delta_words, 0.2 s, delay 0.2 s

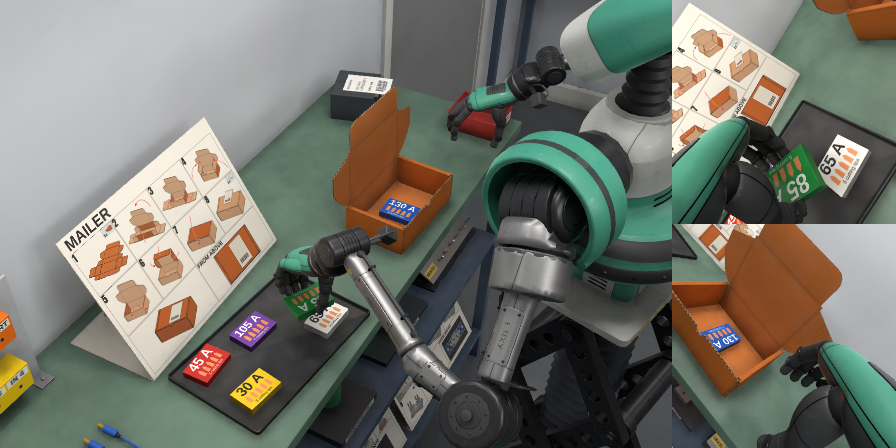R 292 1020 1474, -15 99 1, -98 -15 16, 71, tips 15 4 125, 21 90 126, 4 90 125, -13 90 122, -28 91 108. L -51 1058 1039, -8 100 -5, 54 0 -84, 47, tips 15 -14 124, 21 -76 125, 4 -76 125, -12 -76 122, -27 -72 109. Base. Camera 2043, 0 65 76, 100 1 0

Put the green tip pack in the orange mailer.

R right 0 close 1t500500500i500500500m500500500r500500500l500500500 L right 52 up 15 away 82 cw 21 close 15t501472494i500514497m500509498r500503500
